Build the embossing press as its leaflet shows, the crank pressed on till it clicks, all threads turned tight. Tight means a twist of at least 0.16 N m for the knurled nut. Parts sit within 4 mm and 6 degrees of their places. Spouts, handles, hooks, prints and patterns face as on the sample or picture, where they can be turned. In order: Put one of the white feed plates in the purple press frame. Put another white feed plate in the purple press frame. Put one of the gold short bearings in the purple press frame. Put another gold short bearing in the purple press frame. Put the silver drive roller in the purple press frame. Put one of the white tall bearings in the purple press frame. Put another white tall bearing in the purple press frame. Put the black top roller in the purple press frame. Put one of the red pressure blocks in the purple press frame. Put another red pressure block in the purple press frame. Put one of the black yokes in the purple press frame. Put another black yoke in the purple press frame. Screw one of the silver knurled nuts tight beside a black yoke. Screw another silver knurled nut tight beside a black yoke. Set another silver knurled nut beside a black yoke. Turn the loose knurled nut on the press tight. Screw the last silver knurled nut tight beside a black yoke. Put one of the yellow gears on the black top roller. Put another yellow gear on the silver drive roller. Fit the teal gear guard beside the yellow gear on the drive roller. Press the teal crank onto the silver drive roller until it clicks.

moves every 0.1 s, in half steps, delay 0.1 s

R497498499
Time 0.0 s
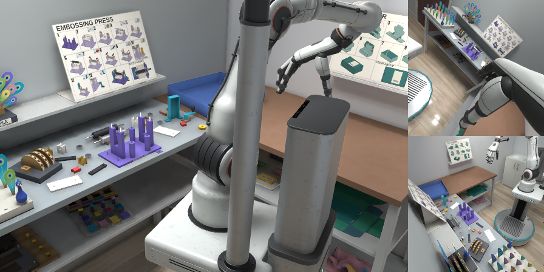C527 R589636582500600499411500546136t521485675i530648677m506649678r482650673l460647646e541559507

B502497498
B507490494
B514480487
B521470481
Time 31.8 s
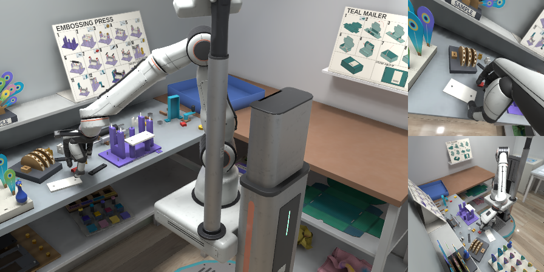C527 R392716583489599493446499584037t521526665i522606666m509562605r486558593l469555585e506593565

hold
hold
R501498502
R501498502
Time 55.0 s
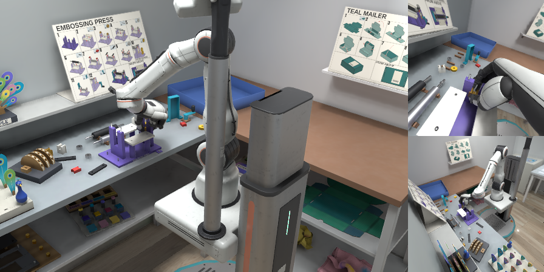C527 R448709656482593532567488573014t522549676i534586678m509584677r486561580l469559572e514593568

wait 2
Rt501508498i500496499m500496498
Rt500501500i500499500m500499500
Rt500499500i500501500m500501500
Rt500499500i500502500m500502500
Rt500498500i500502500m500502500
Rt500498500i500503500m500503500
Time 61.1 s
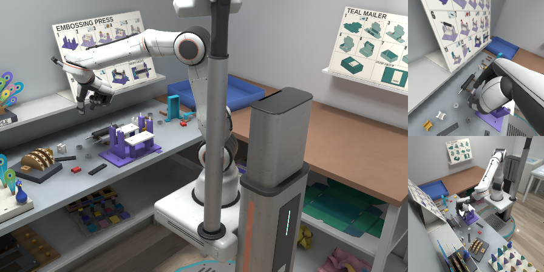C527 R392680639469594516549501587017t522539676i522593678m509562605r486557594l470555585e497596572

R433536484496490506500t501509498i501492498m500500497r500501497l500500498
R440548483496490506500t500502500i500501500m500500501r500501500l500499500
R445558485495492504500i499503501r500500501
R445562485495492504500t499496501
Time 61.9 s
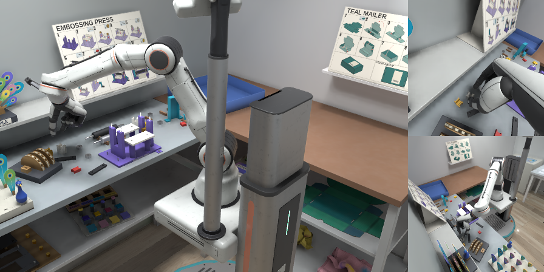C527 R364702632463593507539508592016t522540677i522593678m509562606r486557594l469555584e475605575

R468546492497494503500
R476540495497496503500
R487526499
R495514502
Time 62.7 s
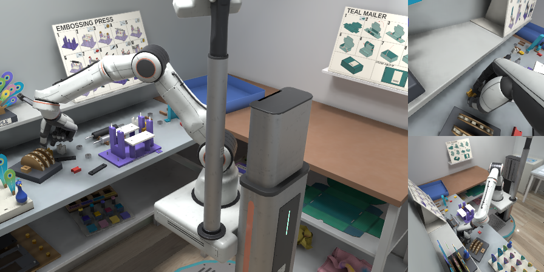C527 R355715630461592503534511593016t521540677i522593678m509562606r486557594l469555584e466612576

hold
hold
R504494500
hold
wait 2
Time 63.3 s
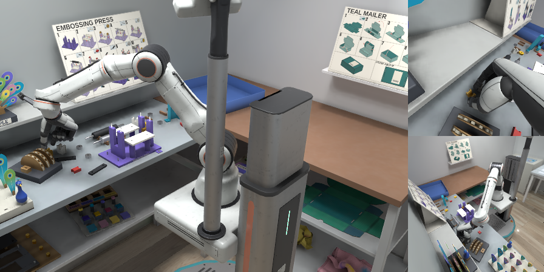C527 R355715630461592503534511593016t521540677i522593678m509562606r486557594l469555584e466611576

R501504502
R501508502
R500514504
R500516504501500502500
R499518503
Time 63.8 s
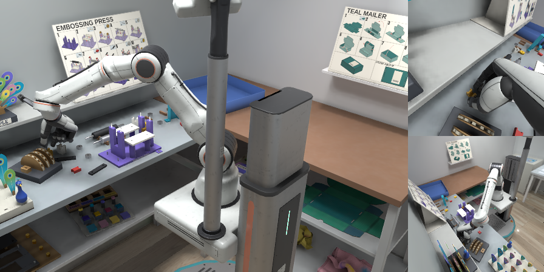C527 R355717630461592503534511593016t521540677i522593678m509562606r486557594l469555584e465612577

R499516503
R499514503
R499512503
R501510502
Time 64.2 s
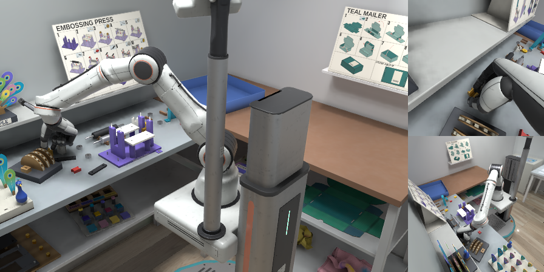C527 R354721631461592503534511593016t521540677i522593678m509562606r486557594l469555584e463614577

R501506502
R503502501
hold
Rt500502500i500499500
Rt500506499i500494499m500500498r500500499l501501499
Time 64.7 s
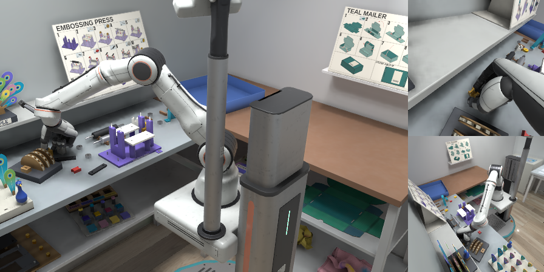C527 R354722631461592503534511593015t521540677i522592678m509562606r486557594l469555584e463614577

Rt501512497i502488497m500499495r500500496l501501497
R502500499t501517495i502483495r500500496l501501496
Rt501511497i502489497m500500495r500500496l501501496
Rm500500495r500500496l501501496
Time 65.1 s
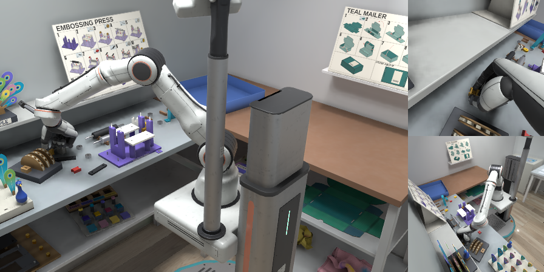C527 R354723631461592503534511593003t522548675i523584676m509561602r486557590l470556581e462615577

Rt500510498r500500496
Rt501511497i501490497m500500496r500501496l500501497
Rt501512497i501489497m500500496r500501496l500501497
Ri501488496m500500496r499501496l500501497
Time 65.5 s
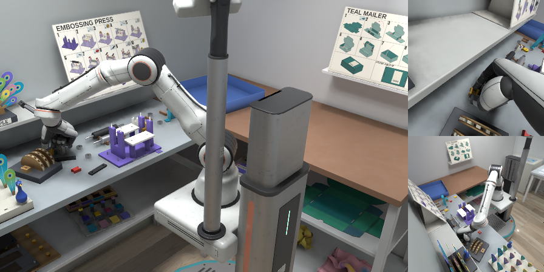C527 R354723631461592503534511593002t522549675i523584677m510562596r486557585l470557577e462614577

Rt501512497m500500496r499501496l500501497
Rt501513497i502487496m500501497
Rt501514496m500501497r500502498l500501498
R504496498
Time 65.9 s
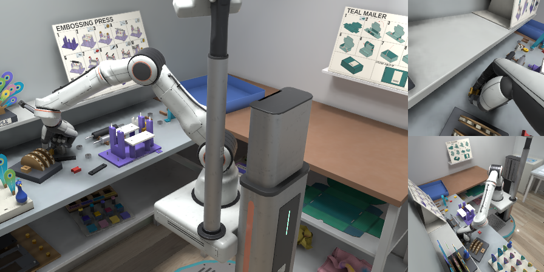C527 R354723631461592503534511593002t522549675i523583677m510562591r486558581l469559573e463614577

R505492498m499501499r500502499
R507480497
R508466494
R515462489
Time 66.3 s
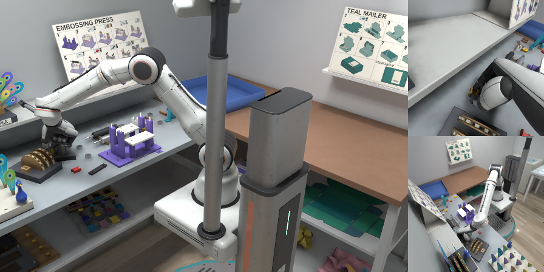C527 R355721631461592503534511593002t522550675i522584677m509563589r486560579l469560572e464614577

R524470480
R532480474
R538488467
R541496464499496498500
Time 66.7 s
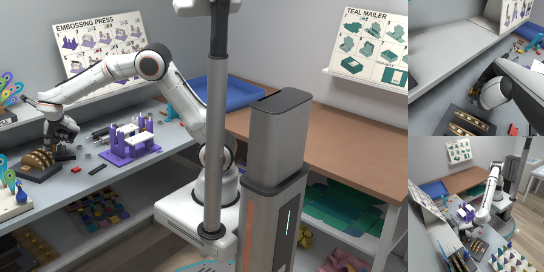C527 R359715627461592503534511593002t522550675i522584677m509564589r486561579l469560572e469609575

R541498464499490498500
R539498469500478500500
R538498472500466500500
R537498475499456498500
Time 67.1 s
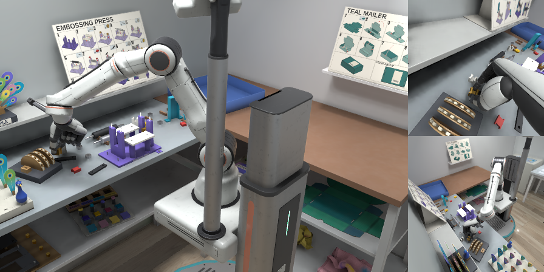C527 R367715619461592500526511596002t522550675i522584677m509564589r486561579l469560572e478603572

R535496475499450498500
R532496474500446500500
R528496470498446501500
R523498468498448501500
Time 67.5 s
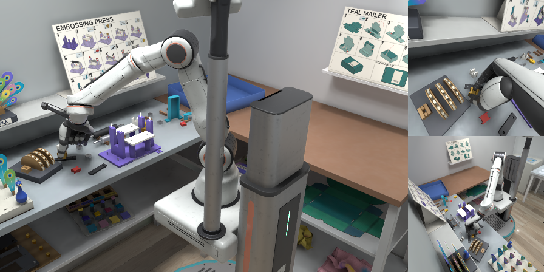C527 R374715612464592487491511599002t522550675i522584677m509564589r486561579l469560572e490598571

R516500468498450501500
R513500470500454500500
R510498474500462500500
R508498479498470501500
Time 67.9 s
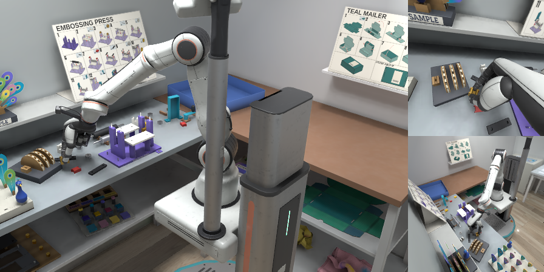C527 R378716605472592474455511589002t522550675i522584677m509564589r486561579l469560572e498595571

R507500481498472501500
R507500481498474501500
R507500481498474501500
R507498481498476501500
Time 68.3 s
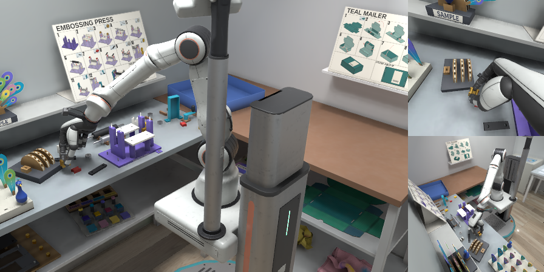C527 R380716600478592469437511577002t522550675i522584677m509564589r486561579l469560572e500595572

R507498481498476501500
R504498480498474501500
R505498478498470501500
R506498475500466500500
